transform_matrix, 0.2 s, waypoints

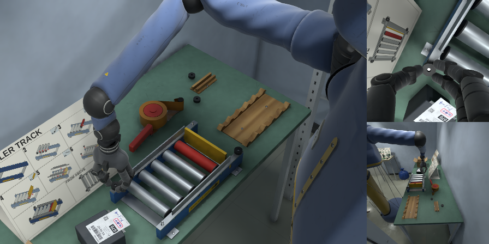R 720 -197 93, 0 0 -100, -100 6 0, 18, tips 0 -21 176, 15 20 177, -15 19 178. Base. Camera 296 779 1460, 14 -68 -72, -98 -20 1
matrix: -0.065 -0.998 0.005 0.720 -0.998 0.065 -0.003 -0.197 0.003 -0.005 -1.000 0.093; gripper: 0.018; thumb: 0.000 -0.021 0.176; index: 0.015 0.020 0.177; middle: -0.015 0.019 0.178
base: 0.000 0.000 0.000

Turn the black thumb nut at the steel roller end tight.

matrix: -0.480 -0.877 0.000 0.719 -0.877 0.480 -0.005 -0.198 0.004 -0.002 -1.000 0.093; gripper: 0.003; thumb: 0.000 -0.008 0.171; index: 0.015 0.010 0.174; middle: -0.015 0.009 0.174
